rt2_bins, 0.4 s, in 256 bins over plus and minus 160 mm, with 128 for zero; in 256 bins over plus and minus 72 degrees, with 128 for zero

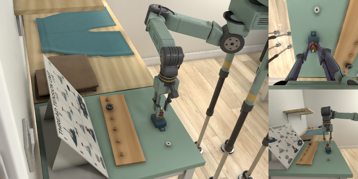R 614 259 87, 0 1 -100, 99 13 0, 31. Camera 969 1082 885, -21 -75 -63, -98 20 9

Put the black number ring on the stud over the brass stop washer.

0 149 116 151 146 128 123 165
